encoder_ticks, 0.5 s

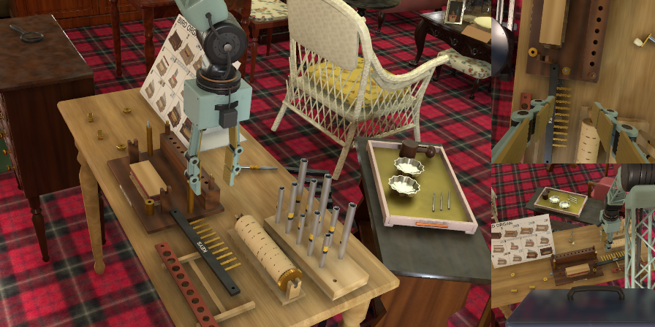R joints 13 41 107 1 33 -104, 752 -164 934, -1 1 -100, 100 -1 -1, 70. Torso joints 154. Camera 295 -1013 1648, 44 69 -57, 86 -50 7
2197,2509,3269,2062,2423,868,70,154

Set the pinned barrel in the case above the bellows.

2276,2575,3155,2045,2462,805,70,154
